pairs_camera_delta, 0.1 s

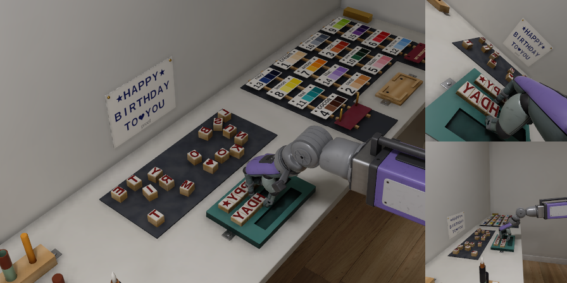R 104 127 1274, 2 77 64, -76 -40 50, 9, tips 16 25 122, 16 66 123, 7 33 70, -7 28 65, -16 31 56. Base. Camera 1743, -2 -77 -64

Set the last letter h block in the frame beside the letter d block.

position x=+0 y=+2 z=+1 grip=+1 thumb thumb_x=+0 thumb_y=-1 thumb_z=+0 index index_x=+0 index_y=+0 index_z=+0 middle middle_x=+0 middle_y=-1 middle_z=+1 ring ring_x=-1 ring_y=+0 ring_z=-1 little little_x=+1 little_y=+0 little_z=+1
